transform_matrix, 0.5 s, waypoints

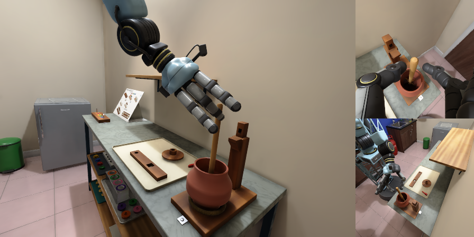R 621 -288 304, 49 -59 -64, -74 -67 5, 33, tips 0 -29 176, 30 121 160, 0 27 178, -30 119 162. Camera 246 -513 377, 70 68 -23, 71 -70 7
matrix: 0.459 -0.739 0.493 0.621 -0.448 -0.672 -0.590 -0.288 0.767 0.050 -0.639 0.304; gripper: 0.033; thumb: 0.000 -0.029 0.176; index: 0.030 0.121 0.160; middle: 0.000 0.027 0.178; ring: -0.030 0.119 0.162

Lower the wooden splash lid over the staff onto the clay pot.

matrix: 0.481 -0.699 0.529 0.622 -0.421 -0.714 -0.560 -0.204 0.769 0.047 -0.637 0.305; gripper: 0.050; thumb: 0.000 -0.038 0.176; index: 0.030 0.124 0.157; middle: 0.000 0.035 0.178; ring: -0.030 0.126 0.157
